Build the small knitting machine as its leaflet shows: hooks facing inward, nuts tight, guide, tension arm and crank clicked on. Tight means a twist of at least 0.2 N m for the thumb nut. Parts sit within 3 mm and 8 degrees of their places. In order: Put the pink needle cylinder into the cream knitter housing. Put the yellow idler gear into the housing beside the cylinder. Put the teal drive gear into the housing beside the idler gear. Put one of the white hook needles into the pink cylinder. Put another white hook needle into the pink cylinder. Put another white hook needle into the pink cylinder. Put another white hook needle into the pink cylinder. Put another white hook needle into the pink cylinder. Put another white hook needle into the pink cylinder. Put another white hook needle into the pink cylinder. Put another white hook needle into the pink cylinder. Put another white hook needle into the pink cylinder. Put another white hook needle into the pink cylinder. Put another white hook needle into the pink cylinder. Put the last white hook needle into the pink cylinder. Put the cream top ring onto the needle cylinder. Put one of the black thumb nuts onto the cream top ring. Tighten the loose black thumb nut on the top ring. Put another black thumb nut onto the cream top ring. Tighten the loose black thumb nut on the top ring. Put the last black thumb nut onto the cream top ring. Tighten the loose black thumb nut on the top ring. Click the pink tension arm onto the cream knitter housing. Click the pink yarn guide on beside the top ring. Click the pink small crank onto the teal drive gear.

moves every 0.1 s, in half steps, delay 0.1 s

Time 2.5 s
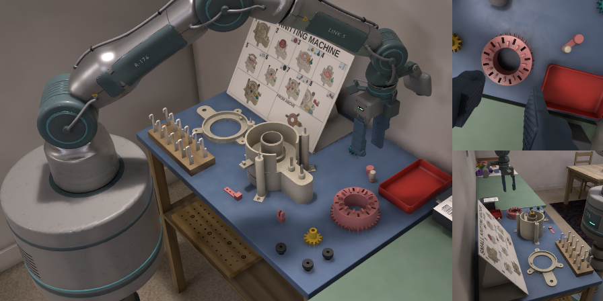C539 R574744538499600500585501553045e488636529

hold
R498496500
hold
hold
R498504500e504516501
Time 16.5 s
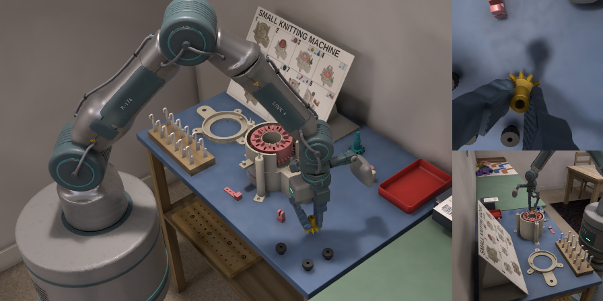C539 R535781517502600500594498533016e470645518

R476416599500478500500
R477418601500478500500
R475426605502478502500
R476442609502478502500
R475464605502478502500
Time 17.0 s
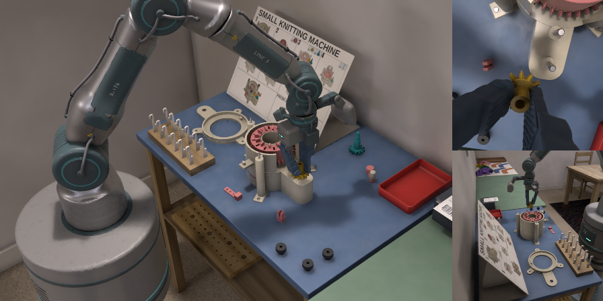C539 R530760543501600500586499550016e456635530

R483500573502484500500
R491532536
R495530509502498502500
R498510502
hold
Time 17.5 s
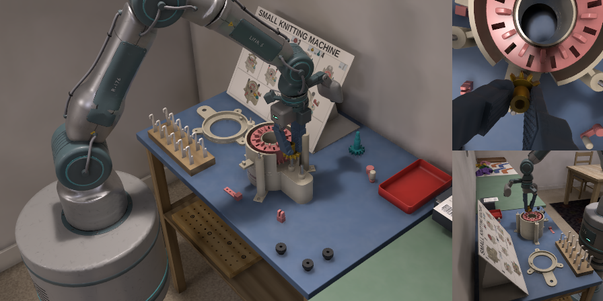C539 R527761559501600500580499560016e455636536

hold
R498508500
R496518501500498498500
R496524501
R498520500
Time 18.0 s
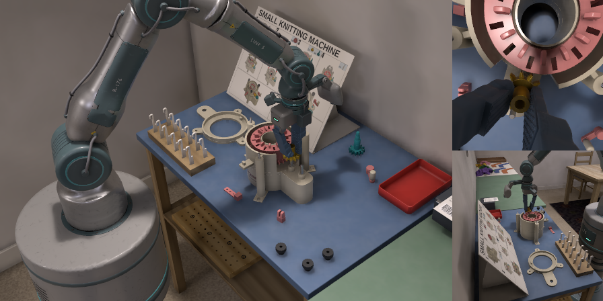C539 R527763560501600501580499560016e457636537

R498512498
hold
hold
hold
R498506500
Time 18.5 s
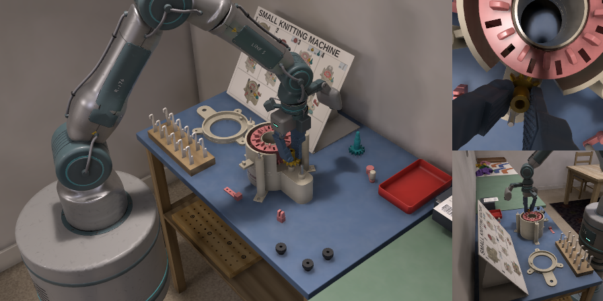C539 R527766559501600501580499561016e458637537

R498512500
R498516500
R496512501
R496506501
R498500500
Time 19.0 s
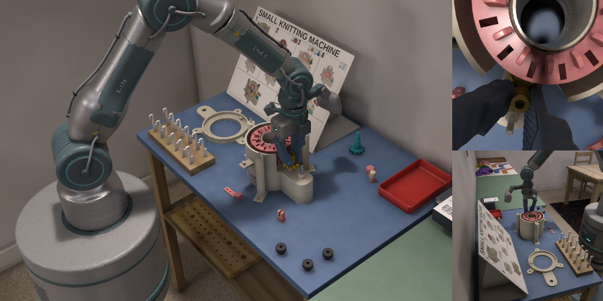C539 R526770560501600501580499561016e460639538

hold
hold
R498498500500500500510
R498498500500500500508
hold
hold
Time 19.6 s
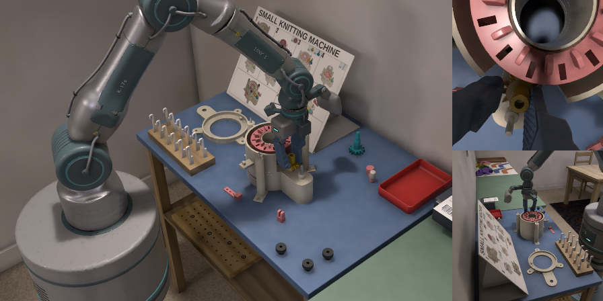C539 R527770560501600501580499561025e460639538

hold
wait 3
R498472500
R500444502
R505422505500504500500
R514422512502514502508
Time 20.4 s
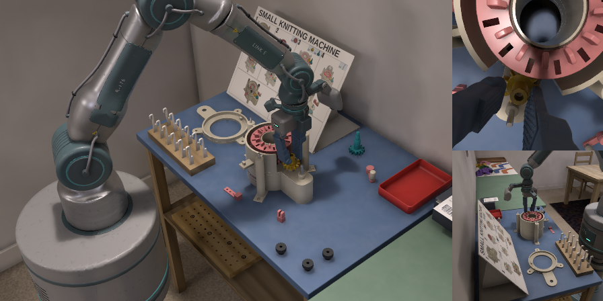C539 R527764560501600501580499561024e457637537

R544444534509540505500
R573472554515566508500
R591490567519580507500
R594496571519582505500
R591514567520580501500
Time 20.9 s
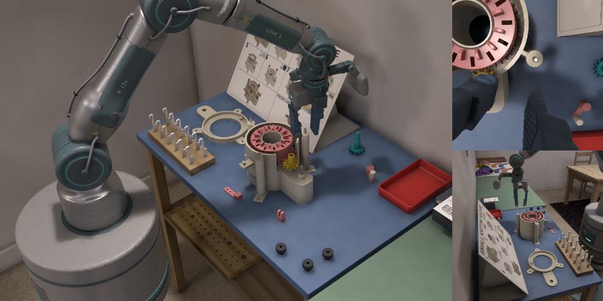C539 R541753570499599510598499522032e462641538

R589534566520578497500
R588546564519578493500
R588548564519576491500
R584550558517570489500
R572552550512562488500
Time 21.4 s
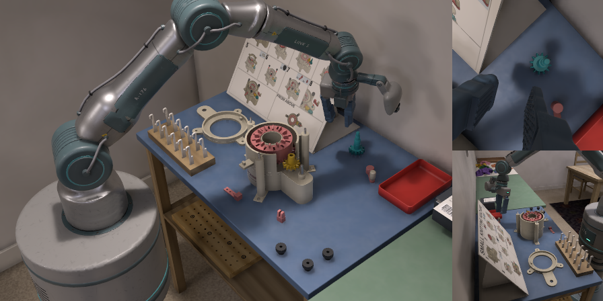C539 R563760585510597523591500458032e476655544

R545554532509540491500
R520552515505520493500
R505532503
hold
R498498500
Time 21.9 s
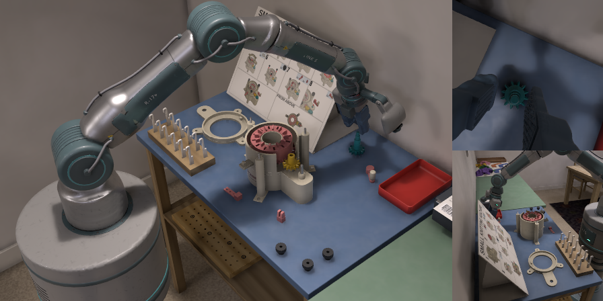C539 R577774593525594524568500427032e482665549

hold
R498502498
R498520498500502500500
R496540499500506500500
R498552500
